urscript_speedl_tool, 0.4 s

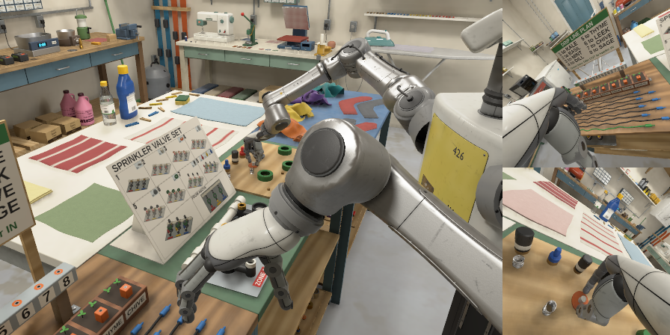R 12 696 1409, 0 100 0, -69 0 72, 11, tips 15 31 134, 16 70 135, 7 47 80, -11 44 71. L -14 388 383, 0 100 0, 100 0 4, 104, tips 9 10 133, 25 -112 135, 7 -113 135, -11 -113 131. Base. Camera 1567, 0 46 89, 100 -1 0

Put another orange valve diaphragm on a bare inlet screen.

speedl(in_tool([0.000, 0.000, 0.000, 0.00, 0.00, 0.00]), a=5) # right
rq_move(255) # right
set_thumb([0.004, 0.017, 0.000]) # right
set_index([0.003, -0.017, 0.000]) # right
set_middle([0.000, 0.000, 0.000]) # right
set_ring([0.000, 0.000, 0.000]) # right
speedl(in_tool([0.000, 0.000, 0.000, 0.00, 0.00, 0.00]), a=5) # left
rq_move(0) # left
set_thumb([0.000, 0.000, 0.000]) # left
set_index([0.000, 0.000, 0.000]) # left
set_middle([0.000, 0.000, 0.000]) # left
set_ring([0.000, 0.000, 0.000]) # left
set_base([0.000, 0.000, 0.000])
